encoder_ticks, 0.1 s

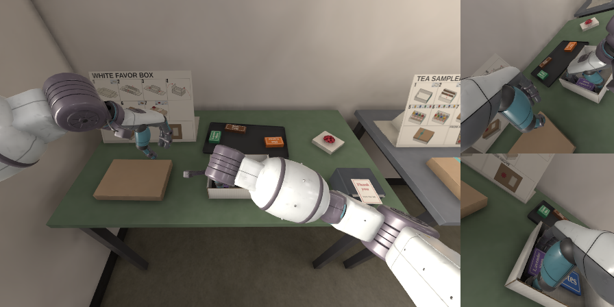R joints 71 27 -65 118 16 -96 69, 631 33 802, 0 0 -100, 100 0 0, 76, tips 22 10 153, 30 106 155, 6 106 154. L joints 87 67 -60 128 60 -66 35, 630 221 966, 1 0 -100, -90 44 -1, 31, tips 21 -33 153, 30 -84 154, 6 -84 155. Torso joints 431. Base. Head 0 47. Camera 218 0 1384, 68 0 -73, 0 -100 0
2851,2352,1303,3391,2232,961,2832,76,22,10,153,30,106,155,6,106,154,3033,2813,1361,3507,2733,1299,2441,31,21,-33,153,30,-84,154,6,-84,155,431,0,0,2048,2048,2582

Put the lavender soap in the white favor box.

2854,2351,1308,3394,2237,953,2830,79,21,9,153,30,108,155,6,107,154,3033,2813,1361,3508,2733,1299,2442,31,21,-32,153,29,-83,154,6,-84,155,431,0,0,2048,2048,2582
